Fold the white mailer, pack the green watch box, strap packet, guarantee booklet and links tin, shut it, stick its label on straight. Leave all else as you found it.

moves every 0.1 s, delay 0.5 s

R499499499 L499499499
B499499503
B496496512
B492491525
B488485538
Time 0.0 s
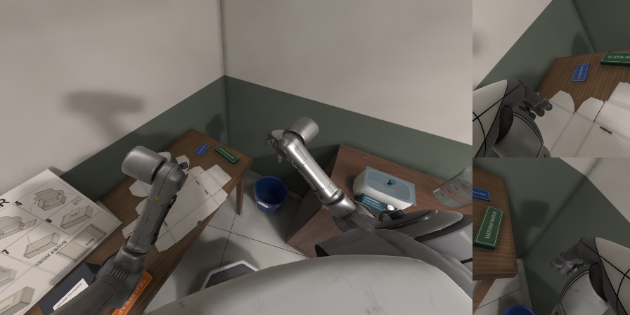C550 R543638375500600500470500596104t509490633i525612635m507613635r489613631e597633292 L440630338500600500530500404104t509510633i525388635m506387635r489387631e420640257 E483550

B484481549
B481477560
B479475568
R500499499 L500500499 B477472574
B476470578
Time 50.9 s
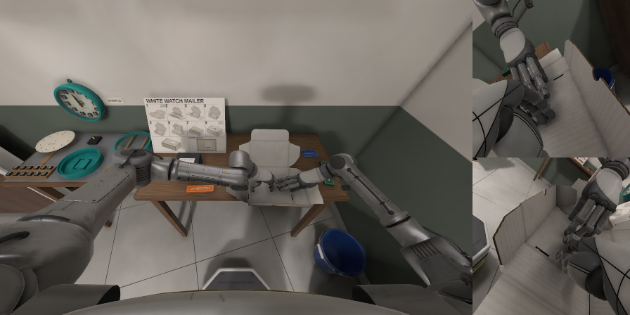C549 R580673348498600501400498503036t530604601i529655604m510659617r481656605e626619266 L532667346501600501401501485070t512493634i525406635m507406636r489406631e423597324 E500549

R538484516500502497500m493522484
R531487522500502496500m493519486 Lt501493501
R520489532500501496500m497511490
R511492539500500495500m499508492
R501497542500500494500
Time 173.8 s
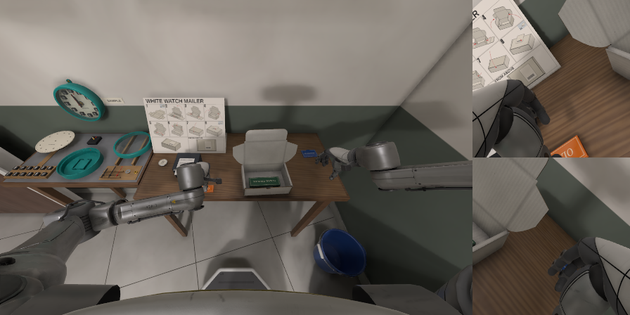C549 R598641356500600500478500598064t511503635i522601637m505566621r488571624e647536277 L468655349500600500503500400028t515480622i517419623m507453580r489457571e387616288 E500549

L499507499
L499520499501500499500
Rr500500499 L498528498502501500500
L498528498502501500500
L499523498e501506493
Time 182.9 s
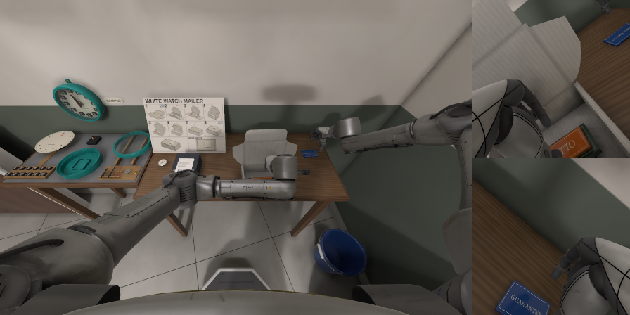C549 R608655407500600500492500600042t512511631i517591632m507547580r489543571e622549312 L541652357500600500505500400021t515475623i517423624m507453573r489455564e456612313 E500549

L436496493499505501500e437497488
L436496492500505501500e436494484
L436495492500504500500e436490480
L439495493499504500500e440487478
L446496494499504501500e447486478
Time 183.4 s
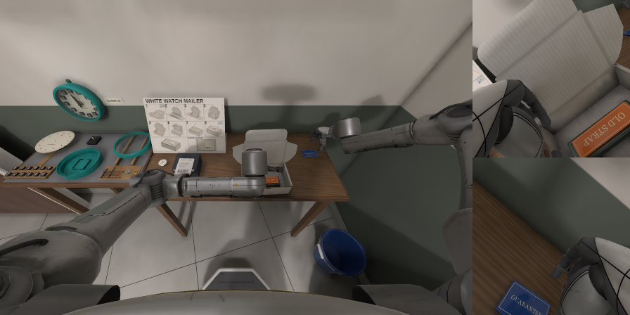C549 R608655407500600500492500600042t512511631i517591632m507547580r489543571e623550312 L516644354501600501498501400021t515476623i517423624m507453580r489457571e432612314 E500549

L458497495500503501500e460487482
L472498496e473490487
L485499498
L494499499
hold
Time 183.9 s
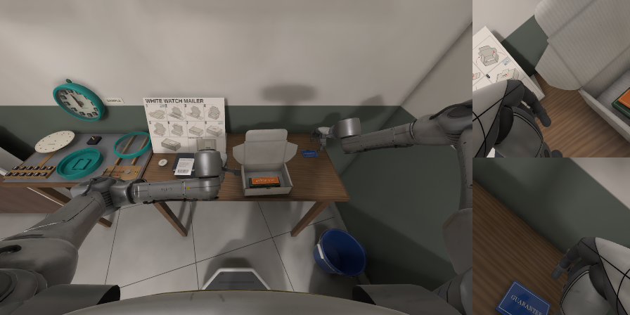C549 R609655407500600500492500600042t512511631i517591632m507547580r489543571e623550312 L482642350500600500489501401021t515476623i517423624m507453580r489456571e394607302 E500549

hold
L499500499500501500500
hold
hold
hold
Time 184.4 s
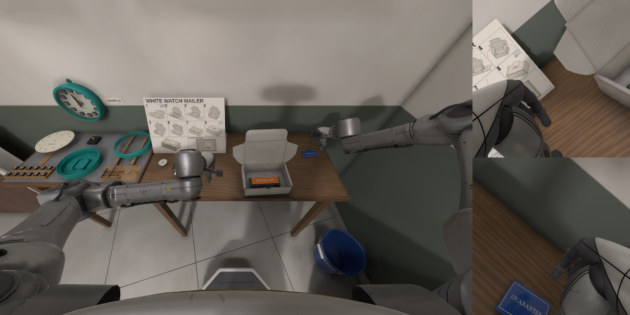C549 R609655407500600500492500600042t512511631i517591632m507547580r489543571e623550312 L474641350500600501488501401021t515476623i517423624m507453580r489456571e386604299 E500549

Li500499501m500500501
Lt498506506i500491508m499499513r500501505
Lt496518512i502478512m499490534r499499526
Lt494529510i506470509m499460549r498471554
Lt495527505i505479504m500443542r498441554
Li504490500m501452521r500440533
Lt499508498i503495499m501471503r501460508
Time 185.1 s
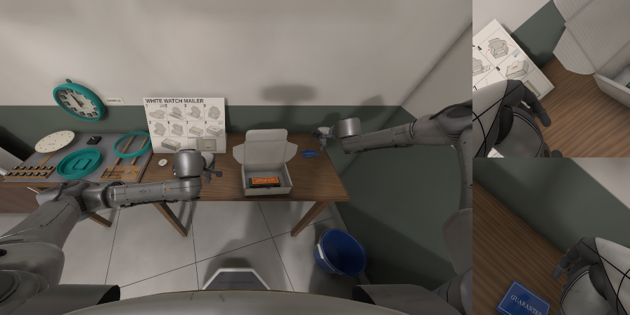C549 R609655407500600500492500600042t512511631i517591632m507547580r489543571e623550312 L474641350500600500488500401023t515477624i517420626m506454583r489457572e386604298 E500549

Lm501485499r501480499
Lm500491500r501489499
Lt500501500
hold
R499504499
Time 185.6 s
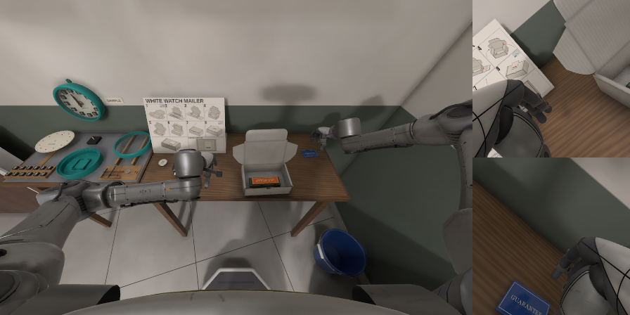C549 R609655407500600500492500600042t512511631i517591632m507547580r489543571e623550312 L474641350500600500488500401099t509508634i523390636m506397635r488398633e386604298 E500549

R498516498501500500500
R498526497
R499529497502500500500 L500499499
R499524498
R499518498
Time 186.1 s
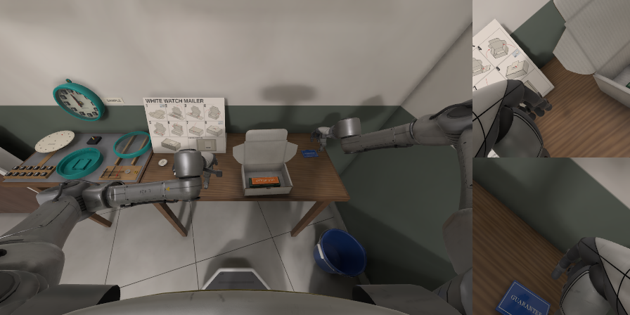C549 R609655407500600500492500600042t512511631i517591632m507547580r489543571e623550313 L474641350500600500488500401104t509510633i524387635m506387635r489387632e386604298 E500549

R499510499
R499505499
Rt501502497i500497497
R499505499t501504495i500495495
Rt501504495
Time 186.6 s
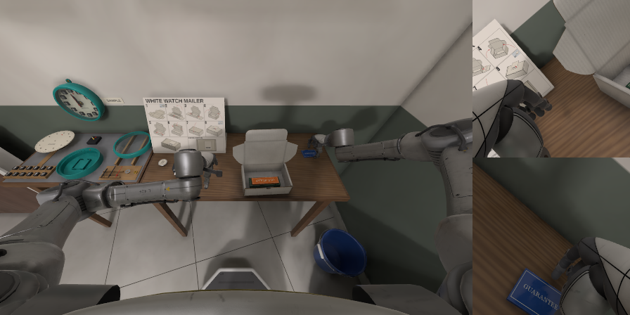C549 R608667406500600502492498600043t512511631i517591632m507547580r489543571e624563311 L474641349500600500488500401104t509510633i524387635m506387635r489387632e386604298 E500549

R498503500t502506495i500496495
R498502500t501505496i500495496
Rt501504497i500495497
Ri500495499
R500499498t499499504i500499500
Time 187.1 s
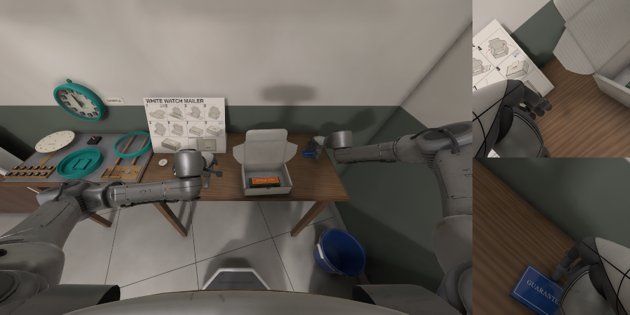C549 R609669406500600501492499600038t513513627i517587628m507547580r489543571e623565312 L474641350500600500488500401104t509510633i524387635m506387635r489387632e386604299 E500549

Rt499503504i500496500m500500498r500500498
Rm500500497r500500497
Rt500505499i501494498m500500496r500500497
R499500499t500505497m500500497r500500497 L493500503500499500500t500498501i500502501r500502500
R499497499t500505497m500500497r500501498 L476500512500498500500t500493502i500503501m500502500
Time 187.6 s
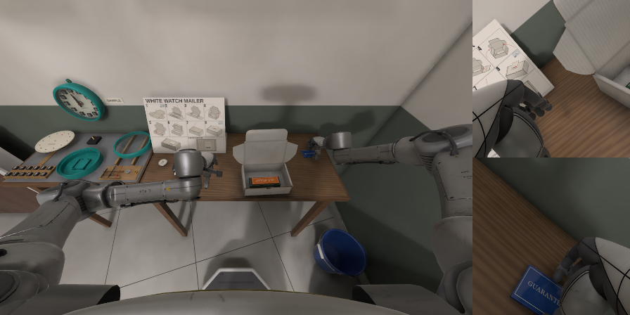C549 R608670406500600502492498600031t514518622i517581624m507547580r489543571e623567311 L474641349500600500488500401104t509510633i524387635m506387635r489387632e386604298 E500549

R499491499t500505498r500501498 L461499520500497500500t500498500i500501500m500501500r500500499
R499485499t500505499 L454498523500497500500t500497500i500502500m500504500r500502500
R498479497t500507499i500493499m500500498r500501498 L454498522500497499500t500498499i500502499m500505500r500504500e474479487
R499473494 L455499522500497499500t501497500i501500499m500505500r500505500e476479487
R497470488t500509499i501492498m500501497r500501498 L455499523501497500500t501496500i501500498m500505500r500505500e480481488
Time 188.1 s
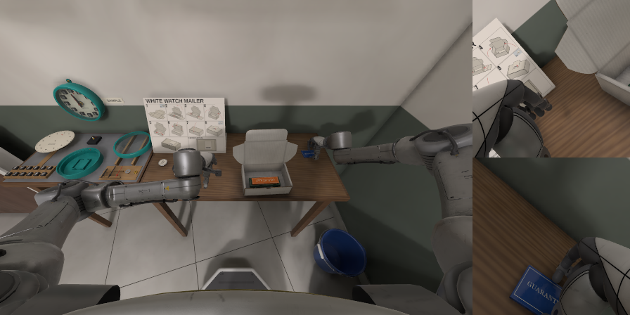C549 R608670406500600502492498600029t514519624i517581624m507547576r489543567e623567311 L472641351500600500488500401104t509509633i524389635m506387635r489388632e385604298 E500549

R494470479t501510498i502491497r500501498 L455499523501497500500t500498500i501500498m500501500e483482489
R491474468t501510498i502490497m500501497r500501497e517472483 L455500523501497500500t500495501i500495499m500501501r500503500
R488479456499501501500t501511497i502489496 L455499523501496500500t500499500i500495499m500501500r500501500
R485484447t501511497m500500498 L455499522500496500500t501497500i500502499m500505500r500503500
R483487441498501500500t501511498m500500498r500500499 L456498523500497500500i500509500r500505500
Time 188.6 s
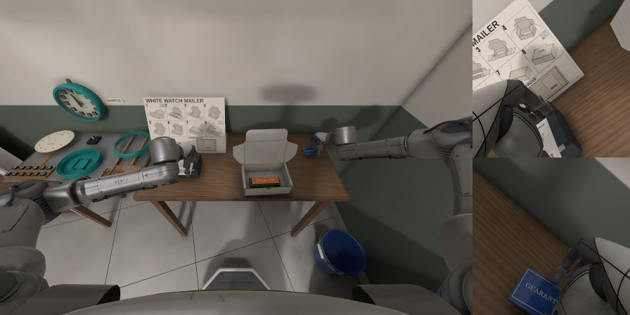C549 R608660405500600503492497600029t514518624i517580624m507547573r489545565e626559310 L449641363501600500493500400092t510503634i524397637m506393635r489393631e372594291 E500549

R481489440 L456499523501497501500t501497500i500506499m500505500
R478491442498501501500e514489476 L455499523501497501500t501496500i500505499m500505500r500505500
R472492450 L458501521501497500500t501496500i500507500m500505500r500505500
R464494460 L462504520501497500500t501496500i500504500m500505500r500505500
R456497471498500500500 L470511515t501496500i500504500m500505500r500505500
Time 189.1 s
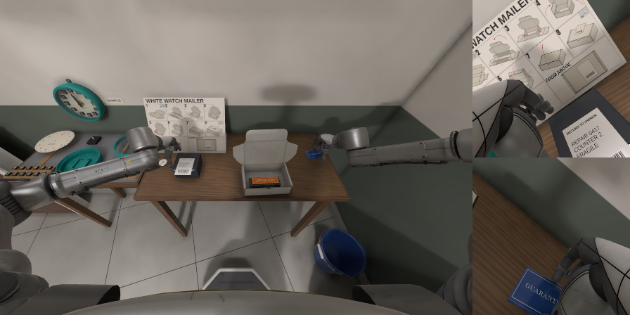C549 R601649382501600502493498600030t514518623i517580624m507548569r489546561e639546294 L424641377501600499500499400084t511499634i525398636m506398635r489398631e363584285 E500549

R448498483 L480516511500498500500t501496500i500503500m500504500
R441499491e478510536 L488522505t500497500i500501500m500501500
R437500496e471512544 L495524501t500501500m500501500e505513502
R436502498e466515545 L499521499t500499500e506512503
R438505498e462519544 L500513499501500501500t500494500i500503500m500502500e505508502
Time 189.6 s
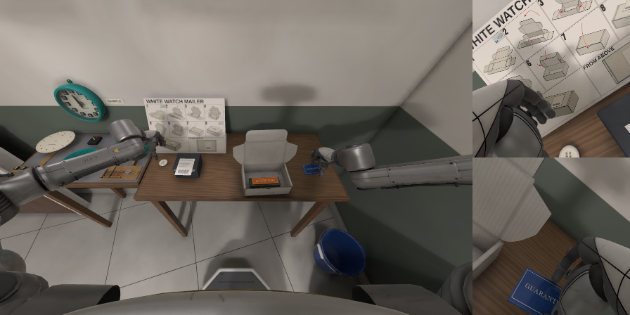C549 R588646360500600501495499600030t514518623i517580624m507548568r489546561e644544286 L405643387501600500504500400073t511494634i525405636m506405635r489405631e361581284 E500549

R443509498e461520540 L501508498t500498500i500501500m500501500
R453514499e463522533 Lt500496500i500501500m500501500
R464515500 L501500499t500502500m501500500
R477513500
R488508499
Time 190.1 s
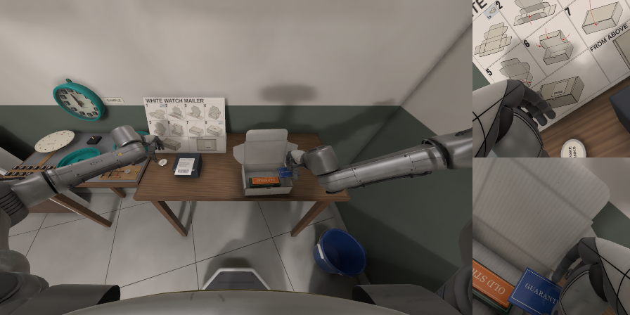C549 R557645357500600500495500600030t514518623i517580624m507548568r489546561e633549303 L400653389501600500505500400068t512491634i525406636m506408635r489407631e363585284 E500549

R496504499
hold
Lm499500500
hold
hold
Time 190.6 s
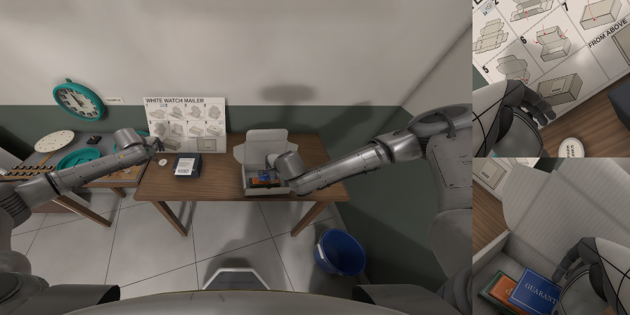C549 R537652357501600500495500600030t514518623i517580624m507548568r489546561e616560318 L401655389500600500505500400065t512489634i525408636m507409635r489407631e364586284 E500549

L501499499
R502500499 L502499499
R503500500
L502498499
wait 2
R500511498
R499523498
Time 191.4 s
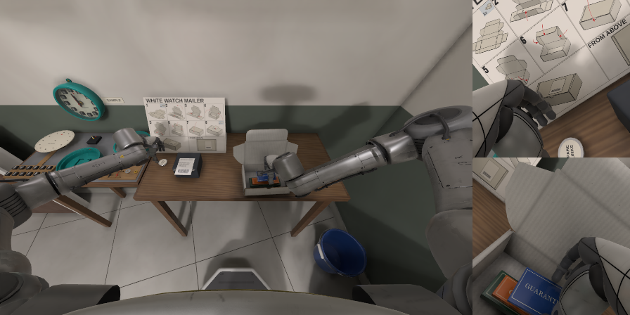C549 R537653357500600500494500600030t514518623i517580624m507548568r489546561e616560318 L401655389500600500505500400065t512489634i525408636m506409635r489407631e364587284 E500549

R499525498e492519502
R500518499t502509499i501492498e494511502
R501509499t501503499i500497499
R501501498t500499500i500501500
R501492498t500499501
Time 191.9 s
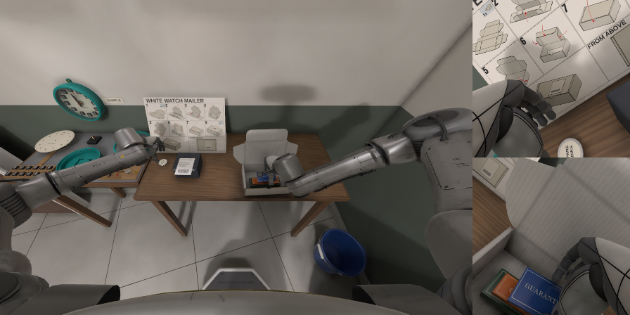C549 R537658357500600500494500600030t514518623i517580624m507548568r489546561e616564318 L401655389500600500505500400065t512489634i525408636m506409635r489407631e364587285 E500549

R503485499t500498502i500501500
R507476499i500502500
R513470498t499498502i499505504m500499505r500498504
R524468498500499500500i499505503m500498508r500499506e521470487
R535471497500498500500t500499500m500499509r500499506e527468480
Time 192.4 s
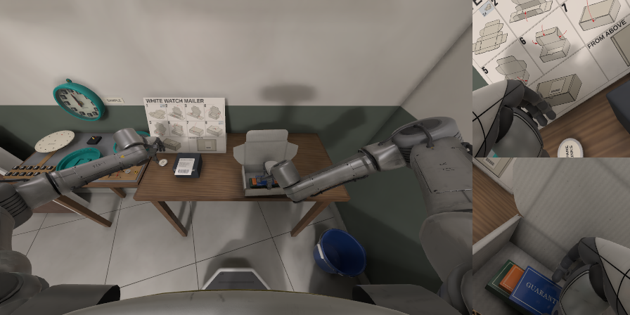C549 R537663357500600500494500600030t514518623i517580624m507548568r489546561e614567318 L401655389500600500505500400065t512489634i525408636m506409635r489407631e364587284 E500549

R546478498500496500500m500500507r500499506e535471470
R554485498500495500500r500499505e537475462
R560490498500495500500m500500503e536479457
R562493498500495500500e532481456
R563495499500495500500e527482457
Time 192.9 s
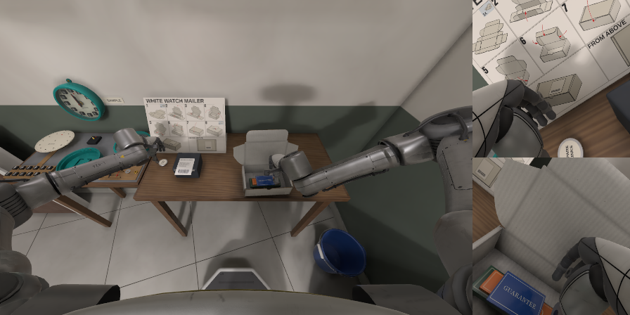C549 R546648356500600500493500600035t514515626i516586627m507547575r489545566e624554312 L401655389500600500505500400065t512489634i525408636m506409635r489407631e364587284 E500549

R562494499500495500500e522483459
R556494499500495500500e517484465
R548495499500496500500
R534497499
R521498499500499500500
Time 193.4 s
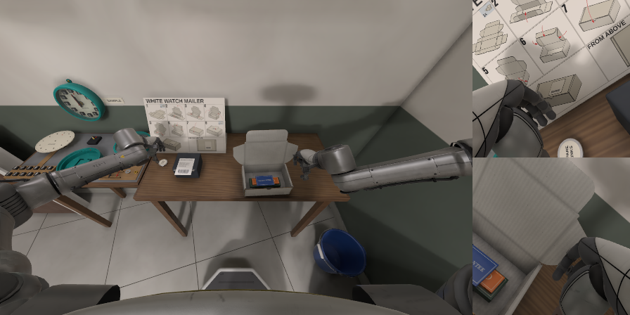C549 R573643356500600500485500599035t514515625i516586627m507547580r489544571e639545295 L401655389500600500505500400065t512489634i525408636m506409635r489407631e364587285 E500549

R510498499
hold
hold
hold
hold
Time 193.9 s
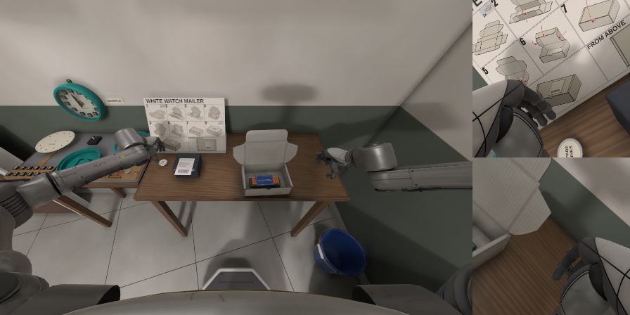C549 R598641356500600500478500598035t514515625i516586627m507547580r489544571e648537276 L401655389500600500505500400065t512489634i525408636m506409635r489407631e364587285 E500549

hold
R498499499
hold
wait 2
L500512498
L499524498
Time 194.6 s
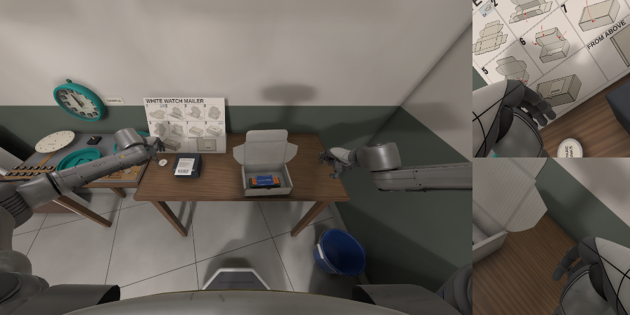C549 R599641356500600500478500598035t514515625i516586627m507547580r489544571e648537276 L401655389500600500505500400065t512489634i525408636m506409635r489407631e364587285 E500549

L499527498i500501500
L499521499t500499500m500501500r500502500
L500516498t500498500i500500499
L501510499t500494500i500502500m500502500r500504500
L500505499t500498500i500502500m500503500r500502500
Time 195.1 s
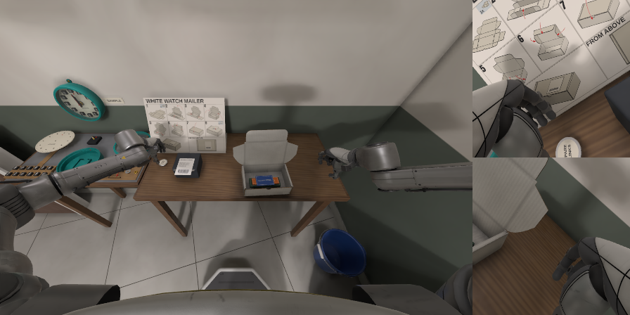C549 R598641356500600500478500598035t514515625i516586627m507547580r489544571e648537276 L401659389500600500505500400065t512489634i525408636m506409635r489407631e364588285 E500549

Lt500499500m500501500r500502500
Lt500495500i500504500m500502500
Lt500492500i500505500m500503500r500504500
Lt500489499i500506500m500504500
Lt500490498i500507499m500505499
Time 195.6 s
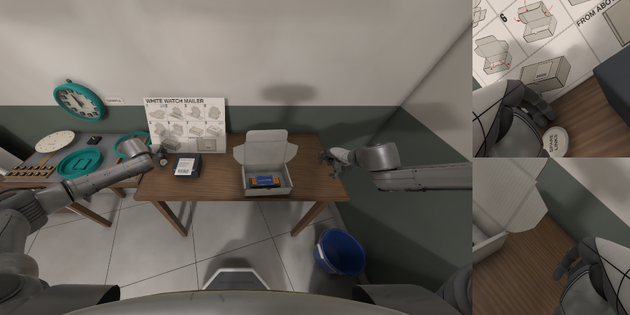C549 R598641356500600500478500598035t514515625i516586627m507547580r489544571e648537276 L401668389500600500505500400059t513486634i525410635m506411635r489411631e367595284 E500549

Lt500493498i500506499m500505499
Lt499504501i500501500m500501500r500502500
Lt499503501r500504500
Lt500497500i500502500r500506500
Lt500493499i500504500m500502500r499501500
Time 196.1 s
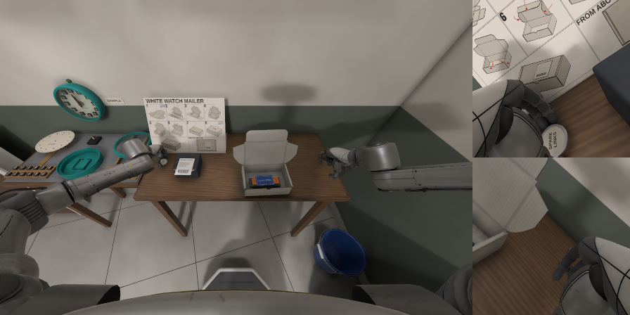C549 R598641356500600500478500598035t514515625i516586627m507547580r489544571e648537276 L401668389500600500505500400047t514478634i525416636m506414635r489414631e367595284 E500549

Lt500500501i500501500m500501500r499501500
Lt500502500r500501500
Lt500497500i500502500r500504500
Lt501491498i500504499m500502499
Lt501488498i499506499m500503499
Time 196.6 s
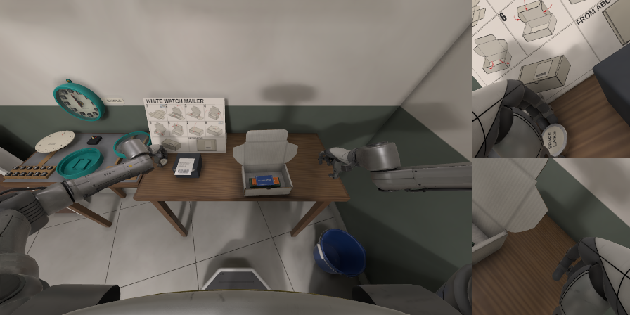C549 R598641356500600500478500598035t514515625i516586627m507547580r489544571e648537276 L401668389500600500505500400044t514477634i525418635m506416635r489419631e367595284 E500549

Lt500490498i499506499
Lt500490498i499507499m500504500r500501500
Lt500491498
Lt500491498
Lt500491498
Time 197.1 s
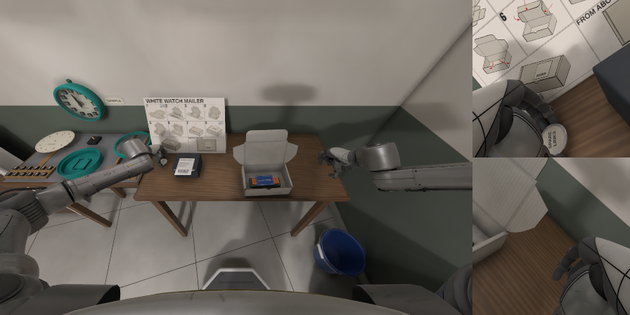C549 R598641356500600500478500598035t514515625i516586627m507547580r489544571e648537276 L401668389500600500505500400042t514476634i525419635m506417635r489422631e367595284 E500549

Lt500491498
Lt500491498
Lt500491498
Lt500490498
Lt500490498
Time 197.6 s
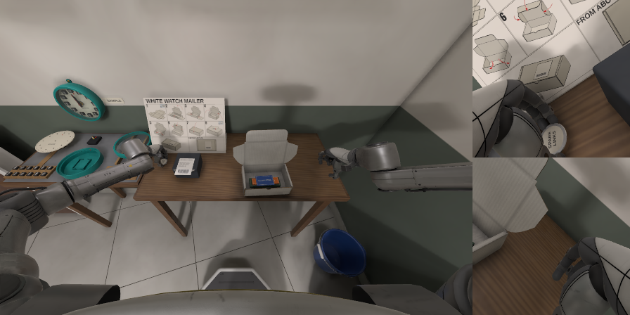C549 R598641356500600500478500598035t514515625i516586627m507547580r489544571e648537276 L401668389500600500505500400041t514475634i525419635m506418635r489423631e367595284 E500549

Lt500490499
Lt500491499
L499500499t500491498
Lt500490498
Lt500490498
Lt499490498
Lt499490498
Lt499490498
L500493499t499490498
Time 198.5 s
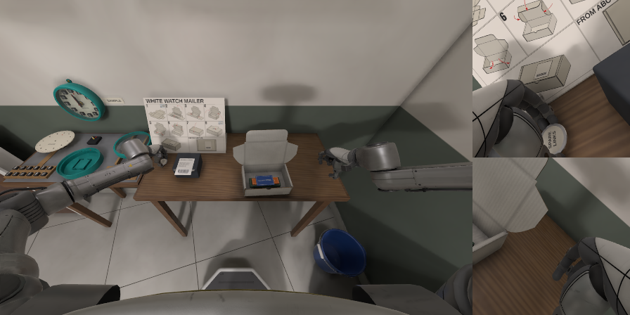C549 R598641356500600500478500598035t514515625i516586627m507547580r489544571e648537276 L401668389500600500505500400041t514476634i525419635m506418635r489423631e367595284 E500549

L500482499t499490498
L499470499t499490498
L499462499t499490498
L502459498t499490498e491476504
L507460496t499490498e492477504
L516465492t499491498
L527473486t499491498
L538482480t499490498
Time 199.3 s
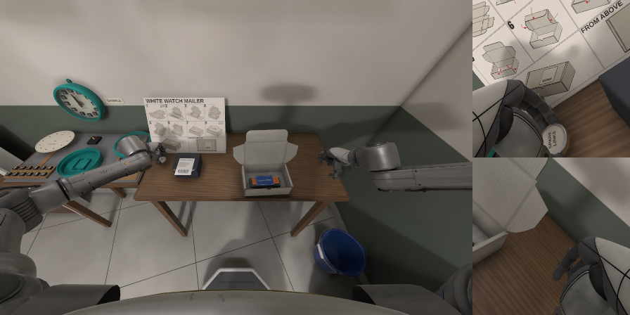C549 R598641356500600500478500598035t514515625i516586627m507547580r489544571e648537276 L400660389500600500505500400041t514476634i525419635m506418635r489423631e364589284 E500549

L548491476t499490498
L554496473t499490498
L558499471t499491498e516518513
L559500471t499491498m501503499e519519515
L559499471t499490498e524522518
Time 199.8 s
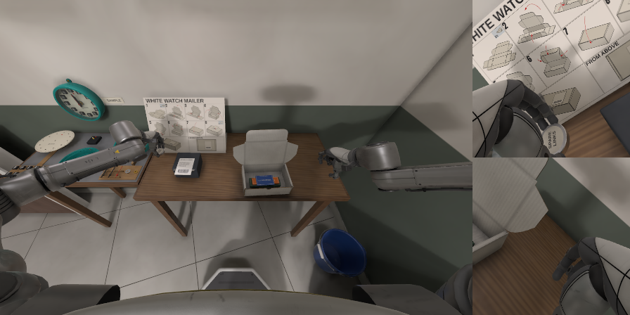C549 R598641356500600500478500598035t514515625i516586627m507547580r489544571e648537276 L409642385500600501505501400041t514476634i525419635m506418635r489423631e362582284 E500549

L559499471t499490498e527524519
L559500471t498490498e531524521
L559500471t498490498e536525522
L559500472t498490498e541525522
L560500476t498490498e546523524
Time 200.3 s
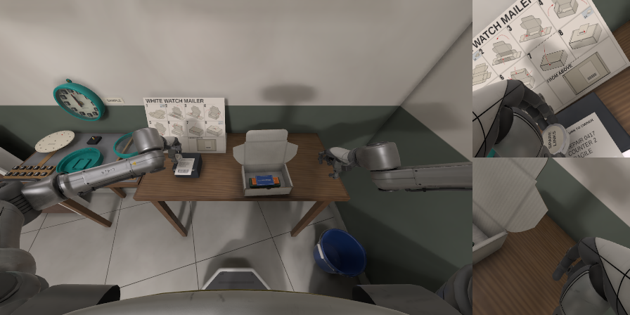C549 R598641356500600500478500598035t514515625i516586627m507547580r489544571e648537276 L434641373500600501506501400041t514476634i525420635m506418635r489423631e367590288 E500549

L560501481t498490498e551521524
L561502488t498491498e555518524
L562503494t498491498e558513523
L563503499t498490498i500506499e560509521
L563504503t498490498e561506518
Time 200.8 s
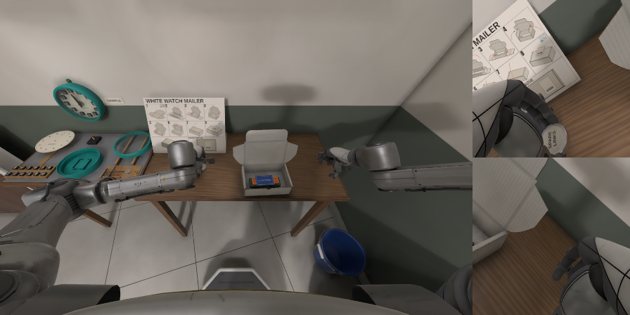C549 R598641356500600500478500598035t514515625i516586627m507547580r489544571e648537276 L465641358500600501505501400041t514476634i525420635m507418635r489423631e384603299 E500549

L563505504t498490498e561503515
L563507505t498490498e560500512
L558509505t499490498e555498508
L551510505t499490498e548498503
L538509504t499490498e536498500
